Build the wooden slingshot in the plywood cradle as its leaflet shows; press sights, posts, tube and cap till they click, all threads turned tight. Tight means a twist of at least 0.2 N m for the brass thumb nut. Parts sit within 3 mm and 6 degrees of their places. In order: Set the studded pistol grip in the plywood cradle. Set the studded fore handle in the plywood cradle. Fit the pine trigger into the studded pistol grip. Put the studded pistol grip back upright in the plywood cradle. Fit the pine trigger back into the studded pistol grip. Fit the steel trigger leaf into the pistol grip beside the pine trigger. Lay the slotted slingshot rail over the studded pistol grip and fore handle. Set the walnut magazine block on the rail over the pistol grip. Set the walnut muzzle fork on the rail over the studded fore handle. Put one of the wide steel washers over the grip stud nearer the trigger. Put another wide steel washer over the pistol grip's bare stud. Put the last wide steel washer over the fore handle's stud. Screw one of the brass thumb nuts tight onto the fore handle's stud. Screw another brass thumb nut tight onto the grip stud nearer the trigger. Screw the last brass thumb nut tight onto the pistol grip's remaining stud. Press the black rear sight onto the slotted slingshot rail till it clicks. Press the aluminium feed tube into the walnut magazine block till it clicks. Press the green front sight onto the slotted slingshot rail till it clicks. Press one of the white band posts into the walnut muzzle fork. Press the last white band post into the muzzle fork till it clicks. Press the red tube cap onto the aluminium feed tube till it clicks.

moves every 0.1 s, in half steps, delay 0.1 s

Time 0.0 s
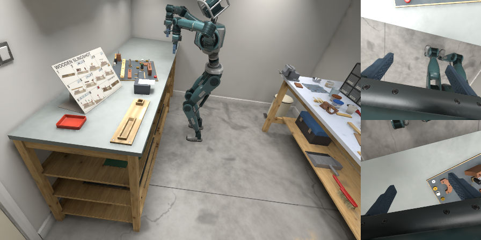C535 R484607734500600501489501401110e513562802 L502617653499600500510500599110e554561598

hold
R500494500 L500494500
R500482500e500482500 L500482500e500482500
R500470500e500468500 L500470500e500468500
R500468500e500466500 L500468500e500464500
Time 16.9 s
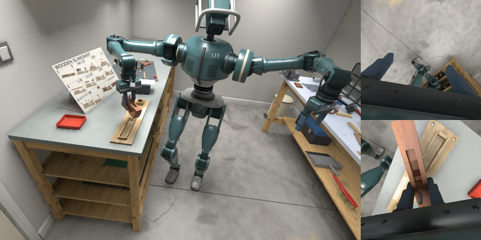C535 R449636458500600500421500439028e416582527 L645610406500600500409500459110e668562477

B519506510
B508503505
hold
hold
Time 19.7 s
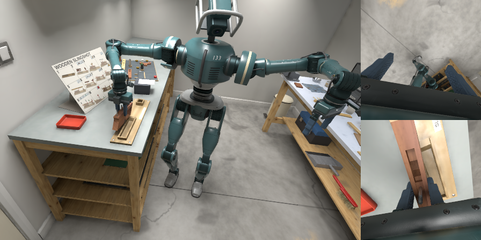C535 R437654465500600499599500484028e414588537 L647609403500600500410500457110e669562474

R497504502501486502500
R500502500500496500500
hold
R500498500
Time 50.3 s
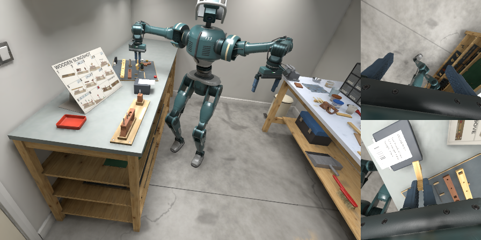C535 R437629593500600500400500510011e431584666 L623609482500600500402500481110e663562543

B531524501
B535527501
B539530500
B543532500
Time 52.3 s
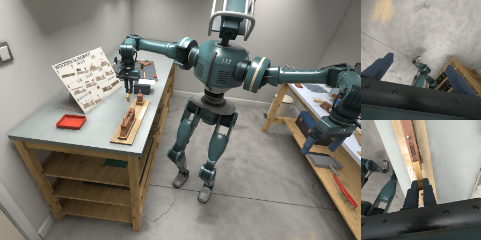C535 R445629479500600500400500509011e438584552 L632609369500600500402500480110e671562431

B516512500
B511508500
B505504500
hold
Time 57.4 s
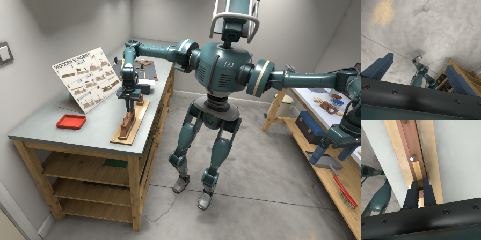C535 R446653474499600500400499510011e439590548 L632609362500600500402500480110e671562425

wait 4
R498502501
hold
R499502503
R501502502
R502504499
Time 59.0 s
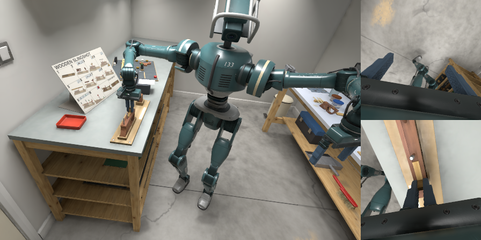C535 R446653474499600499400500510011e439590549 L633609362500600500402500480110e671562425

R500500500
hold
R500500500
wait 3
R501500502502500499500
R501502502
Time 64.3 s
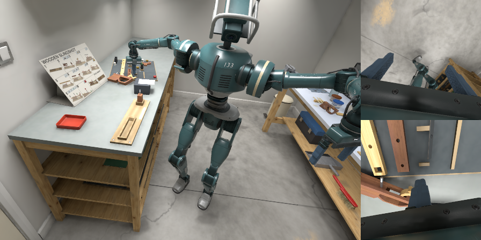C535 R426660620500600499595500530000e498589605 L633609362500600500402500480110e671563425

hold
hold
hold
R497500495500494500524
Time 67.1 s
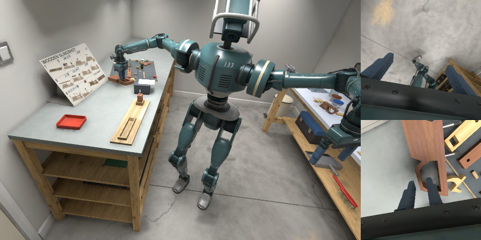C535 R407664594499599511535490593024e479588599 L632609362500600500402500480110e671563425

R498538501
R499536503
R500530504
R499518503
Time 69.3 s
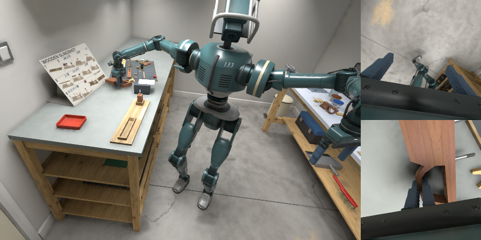C535 R406669575500600503535497594008e473590595 L632609362500600500402500480110e671563425

R491492396493504500500e469504479
R493496395496506500500e460500473
R493498395500506500500e457496467
R494498396500506500500e454500462
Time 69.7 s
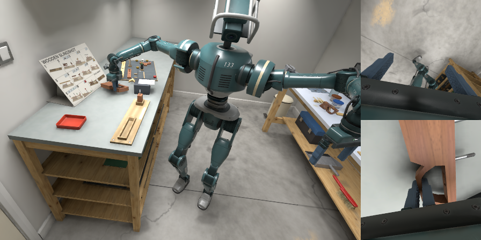C535 R404668552500600500539500592008e465590589 L632609362500600500402500480110e671563425

R494498396500506500500
R492498397500508500500
R493498395500508500500
R493498395500506500500
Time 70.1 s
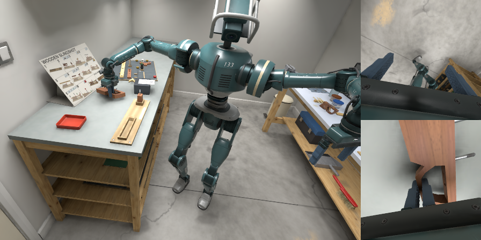C535 R403668530500600500544500590008e455589579 L632609362500600500402500480110e671563425

R493498395500506500500
R492498397500506500500
R492498397500506500500
R493500399500506500500
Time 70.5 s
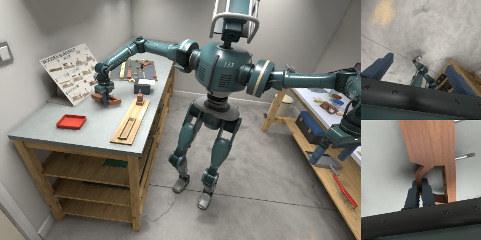C535 R401668508500600500547500588008e445588564 L632609362500600500402500480110e671563425

R494500408500506500500
R494504424498506501500e475494435
R497512453
R498520478
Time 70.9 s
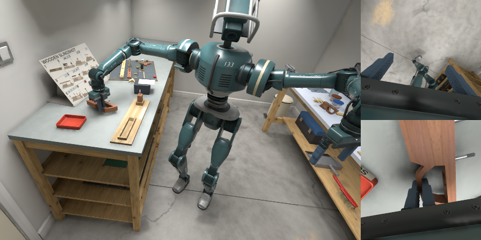C535 R400669492500600499551500586008e440588550 L632609361500600500402500480110e672562425

R499516494
hold
hold
R501498502
R501500502503500501500
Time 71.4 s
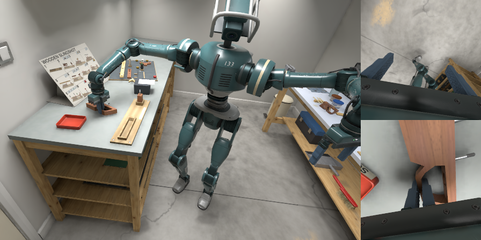C535 R400671491500600499551501586008e439588549 L632609362500600500402500480110e672562425

R500502500
R500504500
R500506500500500500500
R500506500
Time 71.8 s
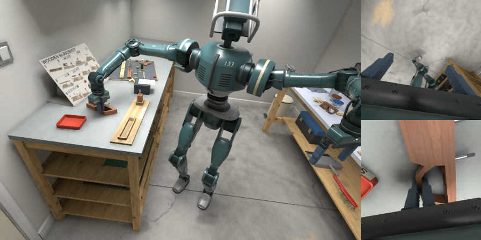C535 R400672491500600500551500586008e439588549 L632609362500600500402500480110e672562425

R500506500
R500506500
R500498500500500500500
R500498500
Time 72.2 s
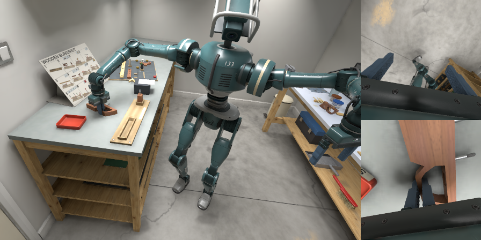C535 R400673491500600501551499586008e439589548 L633609361500600500402500480110e672562425

hold
hold
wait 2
R500500500499500498517
hold
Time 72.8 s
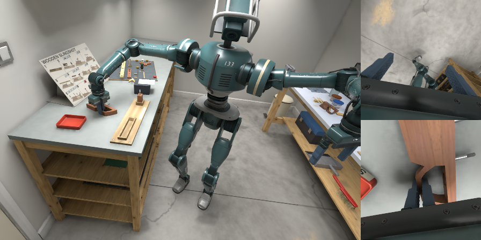C535 R400673491500600501551500586008e439589548 L632609362500600500402500480110e672562425

hold
R500500500
R500498500
R500486500
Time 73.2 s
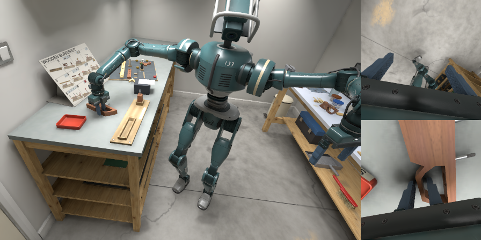C535 R400673491500600500551500586025e439589548 L632609362500600500402500480110e672562425

R500468500
R502444499498498501500
R505426492498494501500
R511434475495482499500
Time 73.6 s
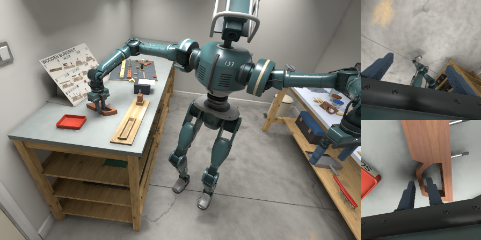C535 R400664491500600499550501587025e440586552 L632609362500600500402500480110e672562425

R518454456491468496500
R526478435485454498500
R532494420480446498500
R535504414478440499500
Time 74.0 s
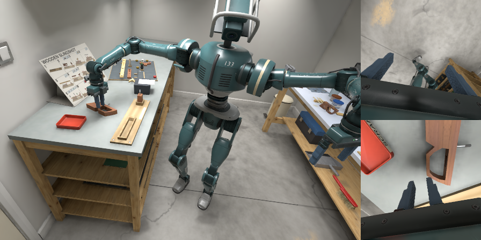C535 R405656480503600491526508596025e439586548 L632609362500600500402500480110e672562425

R535504411475438501500
R537504410474438504500
R535502411474440506500e492502460
R535502411473442509500
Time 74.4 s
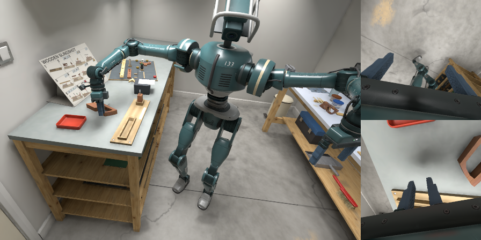C535 R412657461509597477481525595025e437587540 L632609362500600500402500480110e672562425

R535502411472442512500
R538504412470442513500
R535502411470442516500
R534502412469444518500
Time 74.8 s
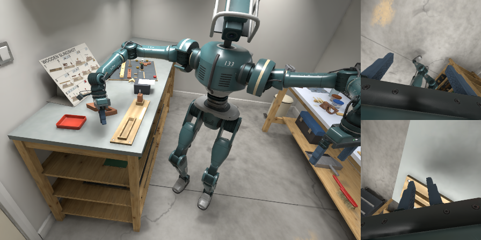C535 R420657442515591462442539572025e437590531 L632609362500600500402500480110e672562425

R535500411467444520500
R536502413467446522500
R536502413466448525500
R535502414465450528500
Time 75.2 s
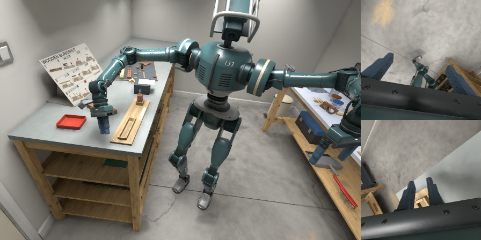C535 R428658424520584449414540532025e438595521 L632609362500600500402500480110e672562425

R535500411465450528500
R535500411465452530500
R535500414463454532500
R532500420466458529500
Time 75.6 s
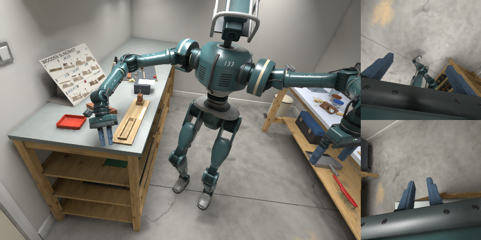C535 R436658405525574437403524490025e441603509 L632609361500600500402500480110e672562425

R526500431471466529500
R520500448477476523500
R514500468483484515500
R507500484492492507500
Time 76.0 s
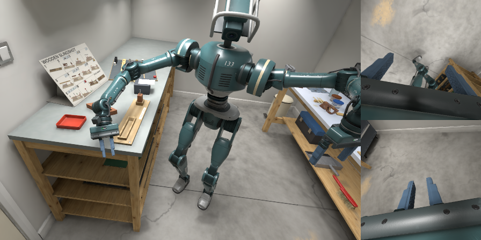C535 R441658392528565430406502465025e445608501 L632609361500600500402500480110e672562425

hold
hold
hold
B500500498
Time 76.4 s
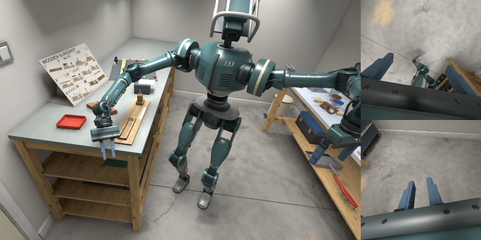C535 R442658390528565429407500463025e446608501 L632609362500600500402500480110e672562425

B500501492
B501503482
B501505470
B502506460
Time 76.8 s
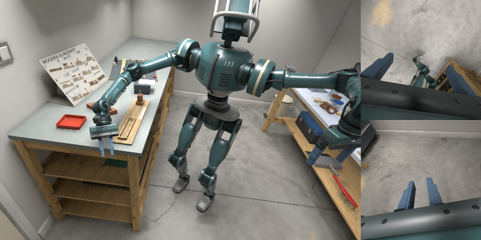C535 R437658396525565428405500468025e446608506 L626609358500600500401500485110e668562419

B502508451
B502509443
B503510436
B503511430
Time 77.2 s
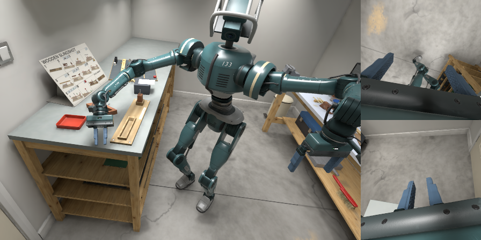C535 R423658416513565425401500484025e450608523 L603609348500600500400500501110e655562402

B504512425
B504512421
B504512419
B503512418
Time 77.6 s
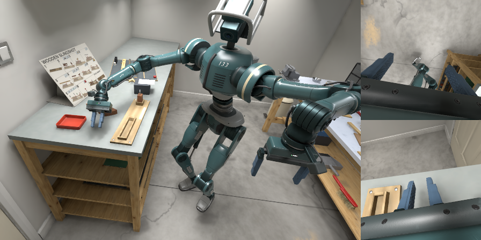C535 R409658448495565424400500507025e460608546 L569609340500600500403500524110e631562381

B504512419
B504512421
B504512425
B503511430
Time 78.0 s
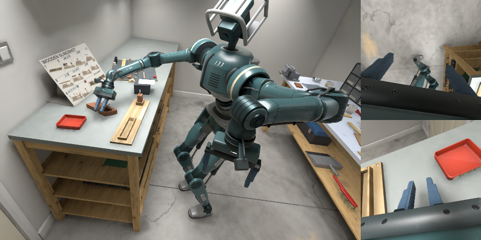C535 R402658483477565427405500530025e475608566 L532609340500600500411500546110e603562365

B502510436
B502509443
B502508451
B502506460
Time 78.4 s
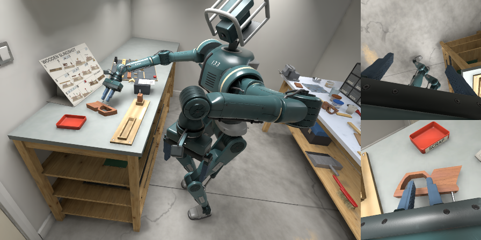C535 R403658509465564432411500546025e489608578 L507609346500600500420500561110e580562359

B501504470
B501503480
B501502491
hold
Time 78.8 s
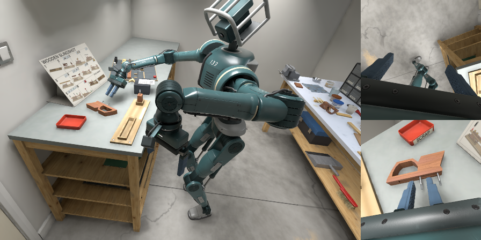C535 R404658518461564434414500551025e494608582 L497609350500600500425500566110e571562357

hold
hold
hold
hold
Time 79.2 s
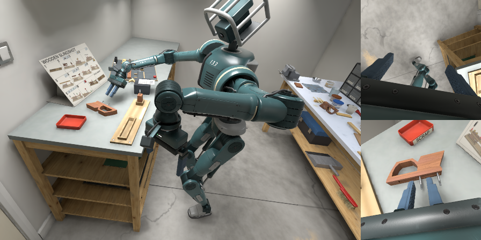C535 R404658518461565434414500551025e494608582 L497609349500600500424500566110e572562357

R501510497
R500522493
R501534490
R500538488
R497538488502500499500
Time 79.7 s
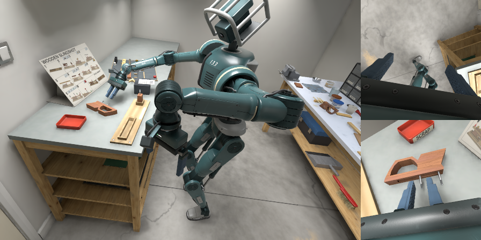C535 R404663517461565434414500551025e494611580 L497609349500600500424500566110e572562357

R494536483
R492528484
R492522484
R492518486
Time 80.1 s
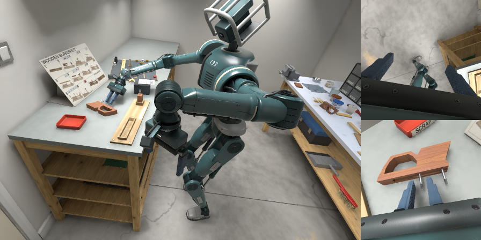C535 R403670513461565435414500551025e492614574 L497609349500600500424500566110e572562357

R493516488
R495508491
hold
hold
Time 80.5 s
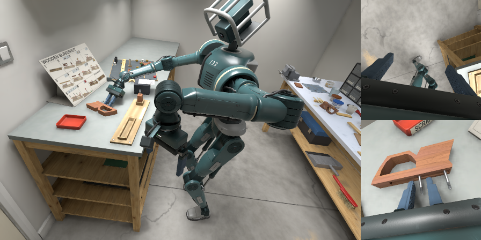C535 R402673511461565435414500551025e491615570 L497609349500600500424500566110e572562357

R500500500500500500475
hold
hold
hold
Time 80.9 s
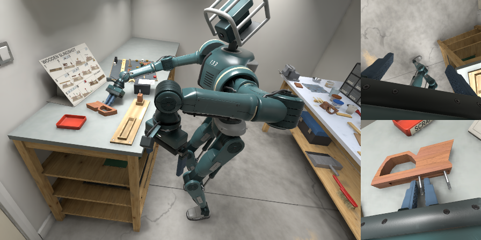C535 R402673511461565435414500551006e491615570 L497609349500600500424500566110e572562357

hold
hold
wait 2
R500484500501500502500
R502464499
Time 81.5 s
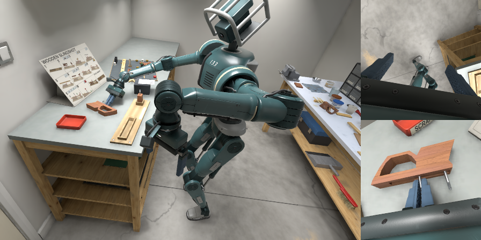C535 R402673511461565435414500551005e491615571 L497609349500600500424500566110e572562357

R503436493506496506500
R509424488511492510500
R516422476516488516500
R523436468521484520500
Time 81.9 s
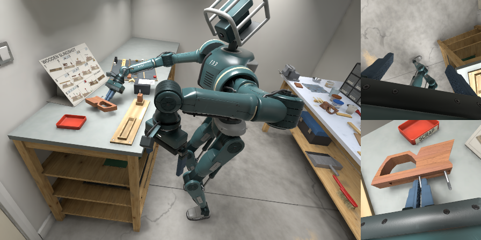C535 R403660509460567437412493548005e491606577 L497609349500600500424500566110e572562357

R522452463525482522500
R522466463525482522500
R522472463525482522500
R522474463527480521500
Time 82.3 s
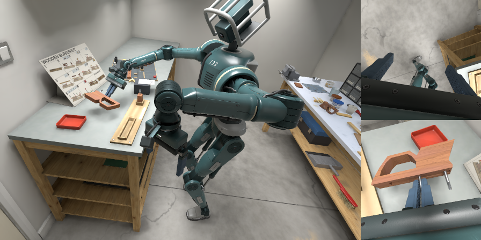C535 R408650502457571445410471533005e489597579 L497609349500600500424500566110e572562357

R521474462526480520500
R521476462526480520500
R524478462527480519500
R525476464527480519500
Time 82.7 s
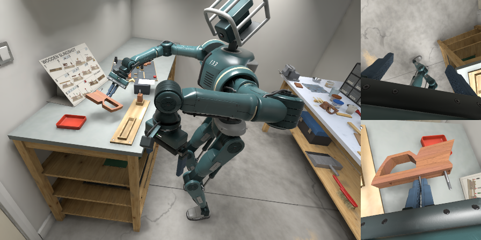C535 R412645494453574452413453512005e487590575 L497609349500600500424500566110e572562357

R523476465529480518500
R522480466528480516500e489462469
R522482466528480516500e490462468
R525484468528478516500e490468468
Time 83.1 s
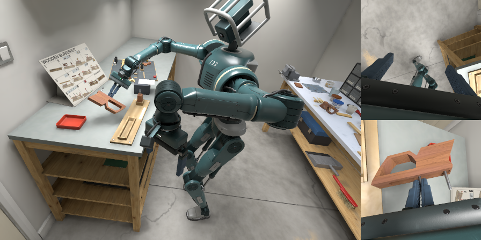C535 R417640487450578461419442488005e485583569 L497609349500600500424500566110e572563357

R526484470528478516500e491476470
R526486470527478514500
R527494472529480513500
R526492470531478512500
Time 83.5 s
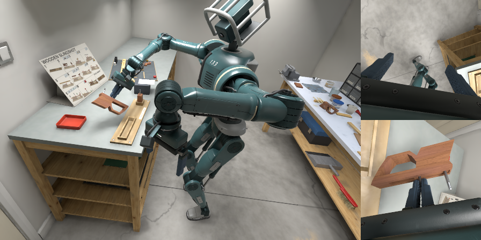C535 R423638480447579470430439463005e483577562 L497609349500600500424500566110e572562357

R527492472531478512500
R528494474531478512500
R530498475529478510500
R528498476529478510500
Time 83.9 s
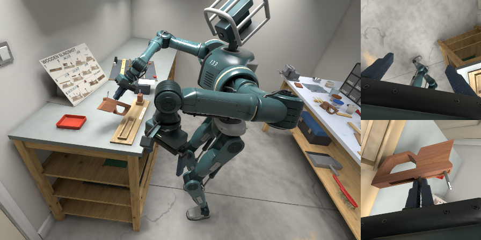C535 R429636474444580479443444439005e482572554 L497609349500600500424500566110e572562357

R529502478531480509500
R529502478531480509500
R532502479530478508500
R532502479530478508500
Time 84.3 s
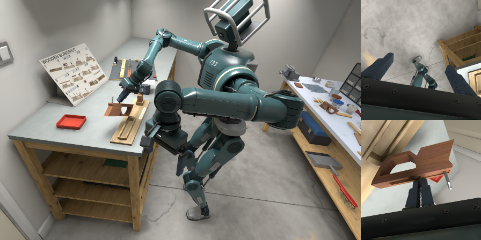C535 R435637470441580489458457420005e483569545 L497609349500600500424500566110e572562357

R532502479532478507500
R529504478531478505500
R529506478533480504500
R529510478533480504500
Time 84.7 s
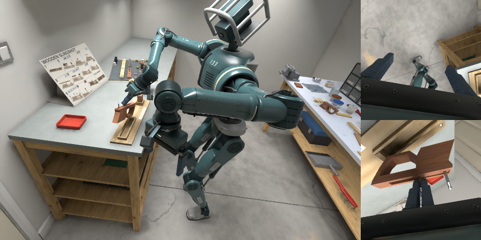C535 R441637465438579497474476407005e484566535 L497609349500600500424500566110e572562357

R527520479528482504500
R521530480524484502500
R517536485520486502500
R512532488513490502500
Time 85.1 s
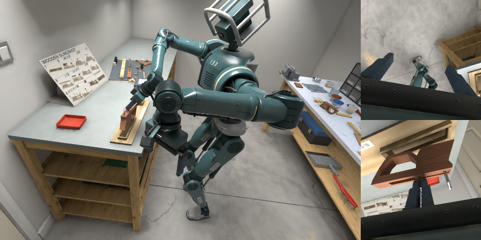C535 R446642461437577505486496401005e486568525 L497609349500600500424500566110e572562357

R506518494507496500500
hold
R502500499500500500500
hold
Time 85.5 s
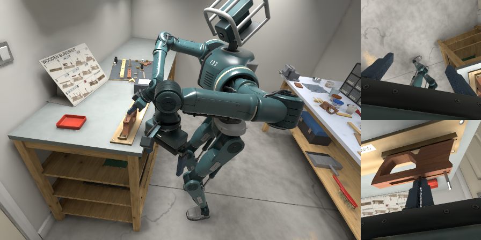C535 R447646460436576507490500401005e486569523 L497609349500600500424500566110e572562357

R499500498
R493500500
R485502502
R483504503501498502500
R485504502
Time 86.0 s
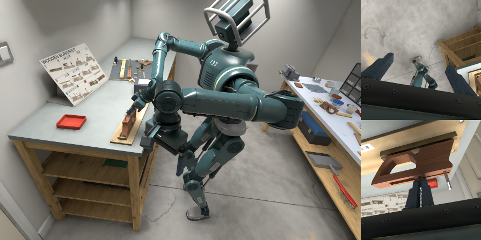C535 R445646460436576507490500401005e486570523 L497609349500600500424500566110e572562357

R491502501
hold
hold
hold
R501500502
